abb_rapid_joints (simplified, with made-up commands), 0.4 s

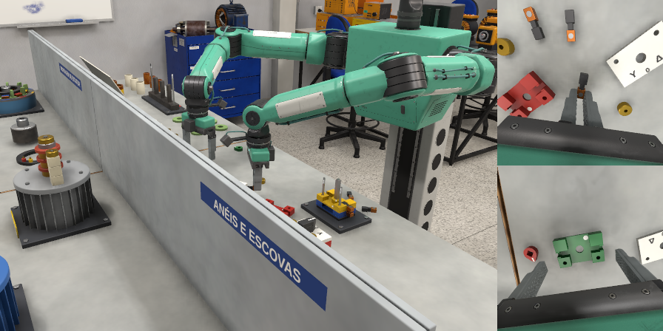R joints 96 51 -107 90 -86 77 -146, 638 -341 60, 0 1 -100, -7 100 1, 110. L joints 98 1 -116 72 -74 69 31, 635 -71 39, 1 0 -100, -57 -82 -1, 11. Torso joints 569. Base. Camera 1447 793 622, -61 -68 -40, -74 67 1
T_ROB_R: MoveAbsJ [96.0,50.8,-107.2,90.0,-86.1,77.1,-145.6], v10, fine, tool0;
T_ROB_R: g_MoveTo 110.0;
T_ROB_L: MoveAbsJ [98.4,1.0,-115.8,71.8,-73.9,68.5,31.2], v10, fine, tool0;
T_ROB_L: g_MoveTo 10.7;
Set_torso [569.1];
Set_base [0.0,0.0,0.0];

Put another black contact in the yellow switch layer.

T_ROB_R: MoveAbsJ [96.3,50.9,-107.2,90.1,-86.0,77.4,-145.6], v10, fine, tool0;
T_ROB_L: MoveAbsJ [107.8,8.2,-118.6,85.3,-69.6,66.9,68.2], v200, fine, tool0;
T_ROB_L: g_MoveTo 0.0;
Set_torso [566.2];
Set_base [0.0,-0.1,0.0];
